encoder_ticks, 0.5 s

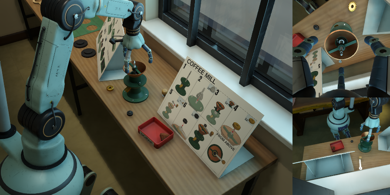R joints -5 11 95 -1 62 -13, 462 40 200, 1 0 -100, 95 32 1, 129, tips 0 -72 146, 62 36 147, -63 37 147. Torso joints 155. Camera -315 -752 988, 54 50 -67, 68 -74 -1
1988,2168,3132,2032,2759,1903,129,0,-72,146,62,36,147,-63,37,147,155

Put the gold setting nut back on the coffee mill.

1857,2130,3185,2005,2754,1962,89,0,-57,146,43,24,147,-43,25,147,155
